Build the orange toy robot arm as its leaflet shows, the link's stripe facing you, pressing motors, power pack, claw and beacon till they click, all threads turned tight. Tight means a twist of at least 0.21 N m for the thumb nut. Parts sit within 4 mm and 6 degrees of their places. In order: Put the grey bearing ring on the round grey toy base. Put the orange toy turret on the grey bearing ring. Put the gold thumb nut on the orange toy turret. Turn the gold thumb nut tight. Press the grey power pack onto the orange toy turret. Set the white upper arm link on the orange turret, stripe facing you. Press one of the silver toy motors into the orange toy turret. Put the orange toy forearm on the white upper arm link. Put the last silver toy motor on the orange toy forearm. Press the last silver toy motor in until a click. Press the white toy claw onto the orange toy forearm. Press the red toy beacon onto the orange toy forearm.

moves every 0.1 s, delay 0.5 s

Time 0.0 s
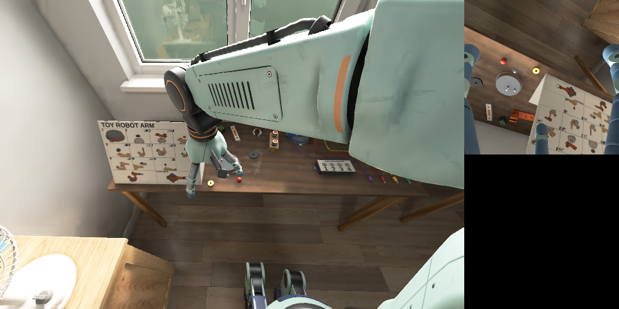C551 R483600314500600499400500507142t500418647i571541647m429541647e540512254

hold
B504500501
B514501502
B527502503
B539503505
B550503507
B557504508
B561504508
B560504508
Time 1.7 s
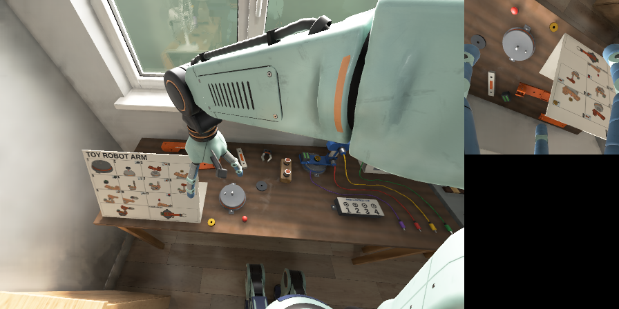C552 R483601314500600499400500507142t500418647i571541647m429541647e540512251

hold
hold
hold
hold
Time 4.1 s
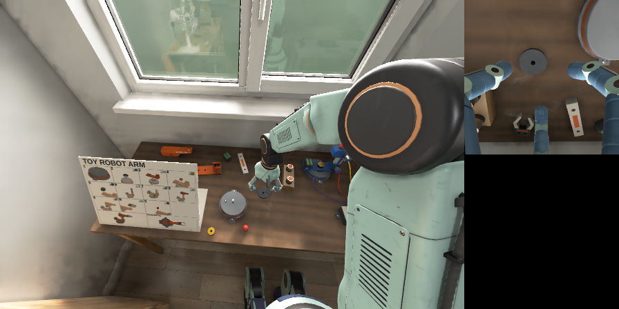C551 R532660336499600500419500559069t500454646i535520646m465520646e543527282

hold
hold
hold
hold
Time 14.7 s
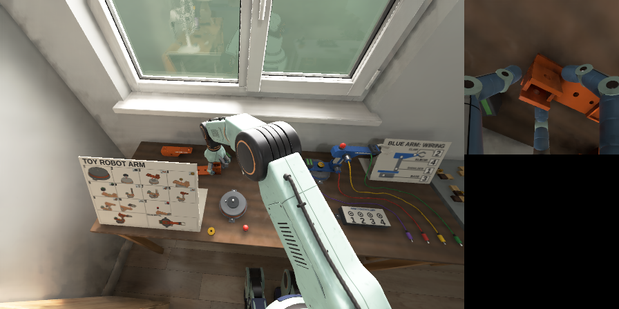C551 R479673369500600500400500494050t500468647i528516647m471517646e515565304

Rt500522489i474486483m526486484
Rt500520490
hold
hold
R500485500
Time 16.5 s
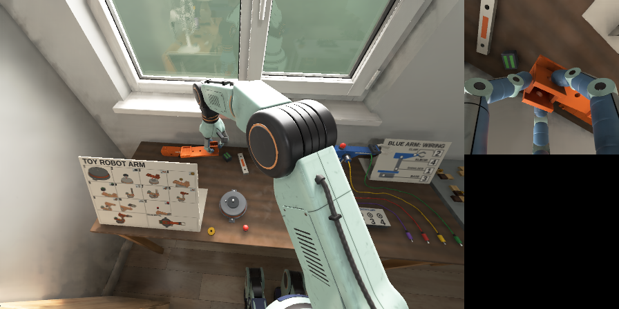C551 R479632369500600500400500494029t500479645i520510646m479511646e520546295

R529479462499503500500
R531488460499503500500
R532496459499503500500t500517492m527489485
R532502458499503500500
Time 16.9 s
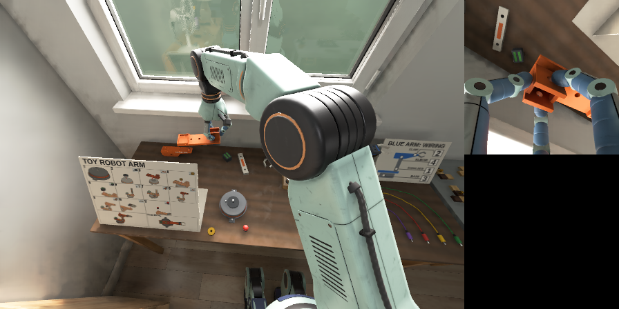C551 R483610364500600500400500495029t500480645i519511646m479512646e524536288

R532510458499504500500
R530519461499504500500i473488484
R525529468
R520539475499502499500
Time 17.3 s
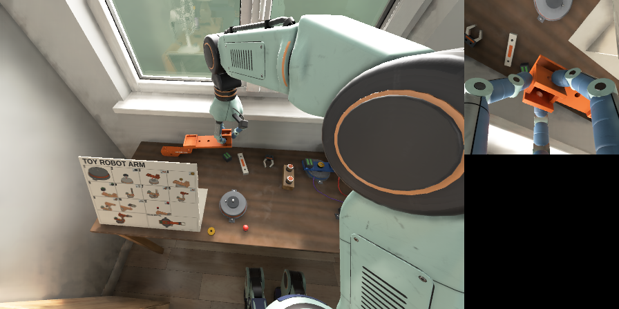C551 R496600348499600500400499500029t500480645i519511646m479512646e535520272

R513546483
R506550491
R502553496
R500554499
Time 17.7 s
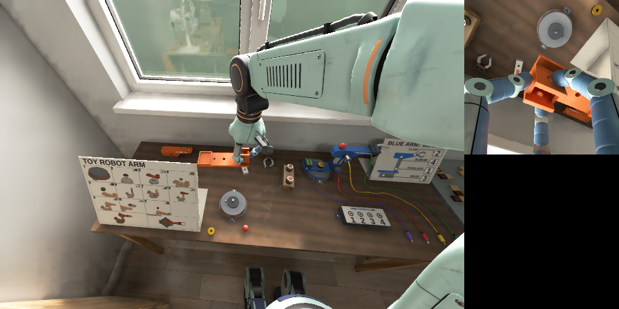C551 R509604330499600500400499506029t500480645i520511646m479512646e545512256

R500552500i472489484
R500551499
R500542500
R500530500
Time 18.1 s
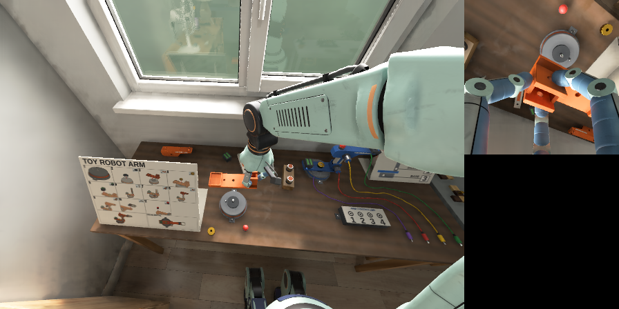C551 R516624322500600499400500507029t500480645i520511646m479512646e545512256

R500515500
hold
hold
hold
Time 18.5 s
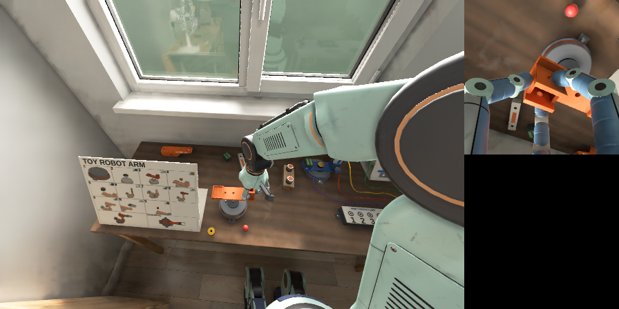C551 R516648321500600499400500507029t500480645i519511646m479512646e540519270

R500504499501500503500t500515493m528489485
R501508498501501505500
R502508499
R501506500
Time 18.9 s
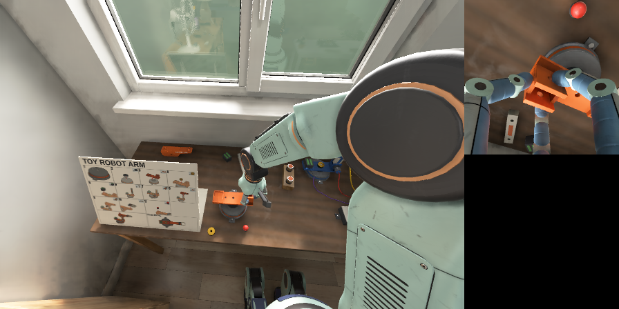C551 R516656321500600499400500508029t500480645i519511646m479513646e538522275

R500505500
R499504500
R499503500
R500501500
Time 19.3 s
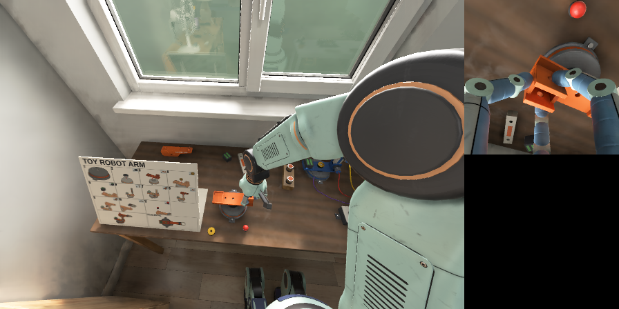C551 R516658321496600500400496508029t500480645i520511646m479513646e538523276

hold
Ri472490483m528489483
R500500500
R500503500
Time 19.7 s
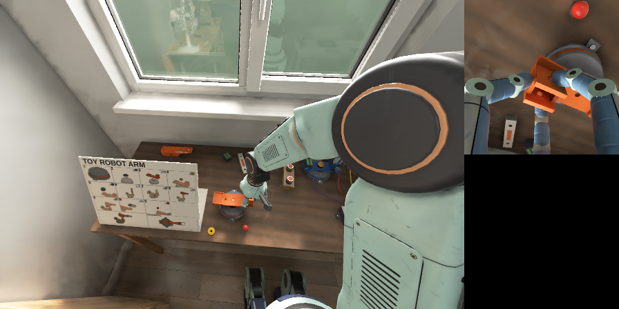C551 R516660321496600500400496508029t500480645i520511646m479513646e538524278

R499505500
R499505500
R500505500
R500505500t500514494m528489485
R499505500
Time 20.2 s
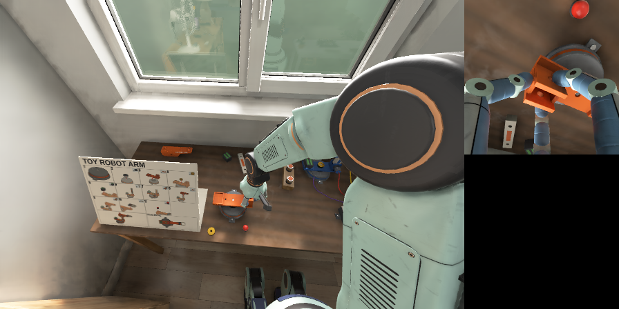C551 R516660321496600500400496508029t500480645i520512646m479513646e538524278

hold
R499502500i473491485
hold
hold
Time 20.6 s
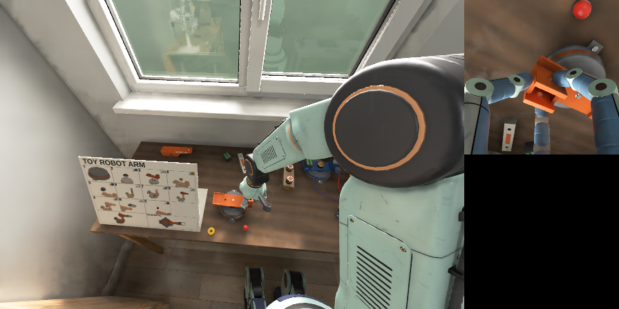C551 R516663321496600500400496508029t500480645i520512646m479513645e537525280

R499494500
R499488500
R500489500t500515493i471490484m529490484
R501492500
R500493500
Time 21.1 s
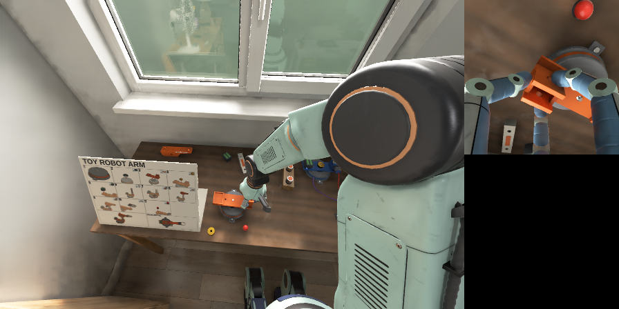C551 R516664321495600500400495508029t500479646i519511645m479512645e537526280

R500494500
R500492500
R500490500
R500493500
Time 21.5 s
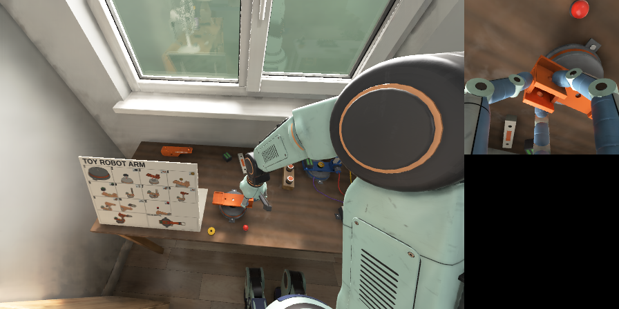C551 R516660321496600500400496508029t500480645i519512646m479513645e538524278

hold
hold
R500505500500500499500
R500509501500500498500
